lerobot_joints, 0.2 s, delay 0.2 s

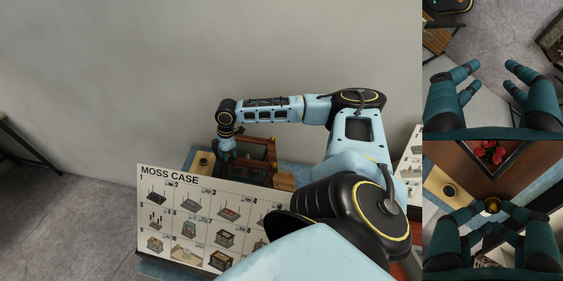R joints 107 79 -120 115 88 -77 -139, 406 -347 202, 0 0 -100, -100 9 0, 19, tips 19 -17 129, 19 18 130, -19 5 127, -19 -5 127. L joints 124 76 -122 103 -83 88 109, 444 393 297, 1 0 -100, 10 100 0, 36, tips 19 26 131, 19 -26 131, -19 -26 131, -19 26 131. Torso joints 796. Base. Head -39 44. Camera 117 -51 700, 56 -45 -70, -62 -78 0
{"right_j1.pos": 107.0, "right_j2.pos": 78.6, "right_j3.pos": -119.6, "right_j4.pos": 115.4, "right_j5.pos": 87.6, "right_j6.pos": -76.8, "right_j7.pos": -138.7, "right_grip.pos": 17, "right_thumb_x.pos": 18.6, "right_thumb_y.pos": -17.3, "right_thumb_z.pos": 129.5, "right_index_x.pos": 18.6, "right_index_y.pos": 18.0, "right_index_z.pos": 130.3, "right_middle_x.pos": -18.6, "right_middle_y.pos": 4.6, "right_middle_z.pos": 126.9, "right_ring_x.pos": -18.6, "right_ring_y.pos": -5.1, "right_ring_z.pos": 127.3, "left_j1.pos": 123.6, "left_j2.pos": 76.0, "left_j3.pos": -122.2, "left_j4.pos": 103.3, "left_j5.pos": -82.5, "left_j6.pos": 88.4, "left_j7.pos": 109.4, "left_grip.pos": 32, "left_thumb_x.pos": 18.8, "left_thumb_y.pos": 25.6, "left_thumb_z.pos": 131.2, "left_index_x.pos": 18.6, "left_index_y.pos": -26.2, "left_index_z.pos": 131.0, "left_middle_x.pos": -18.6, "left_middle_y.pos": -26.1, "left_middle_z.pos": 131.3, "left_ring_x.pos": -18.6, "left_ring_y.pos": 25.7, "left_ring_z.pos": 131.0, "t1.pos": 795.6, "forward.pos": 0.0, "left.pos": 0.0, "turn_left.pos": 0.0, "pan.pos": -38.7, "tilt.pos": 44.1}

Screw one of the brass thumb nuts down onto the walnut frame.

{"right_j1.pos": 110.5, "right_j2.pos": 76.7, "right_j3.pos": -123.3, "right_j4.pos": 111.3, "right_j5.pos": 89.4, "right_j6.pos": -75.4, "right_j7.pos": -79.9, "right_grip.pos": 4, "right_thumb_x.pos": 18.8, "right_thumb_y.pos": 6.1, "right_thumb_z.pos": 118.8, "right_index_x.pos": 18.6, "right_index_y.pos": -18.9, "right_index_z.pos": 108.4, "right_middle_x.pos": -18.6, "right_middle_y.pos": -20.7, "right_middle_z.pos": 108.9, "right_ring_x.pos": -18.6, "right_ring_y.pos": 20.7, "right_ring_z.pos": 108.7, "left_j1.pos": 123.8, "left_j2.pos": 76.1, "left_j3.pos": -122.1, "left_j4.pos": 103.3, "left_j5.pos": -82.4, "left_j6.pos": 88.7, "left_j7.pos": 109.4, "left_grip.pos": 32, "left_thumb_x.pos": 18.8, "left_thumb_y.pos": 25.6, "left_thumb_z.pos": 131.1, "left_index_x.pos": 18.6, "left_index_y.pos": -25.8, "left_index_z.pos": 130.9, "left_middle_x.pos": -18.6, "left_middle_y.pos": -25.9, "left_middle_z.pos": 131.2, "left_ring_x.pos": -18.6, "left_ring_y.pos": 25.3, "left_ring_z.pos": 130.9, "t1.pos": 793.9, "forward.pos": -0.1, "left.pos": -0.1, "turn_left.pos": 0.0, "pan.pos": -38.6, "tilt.pos": 44.1}
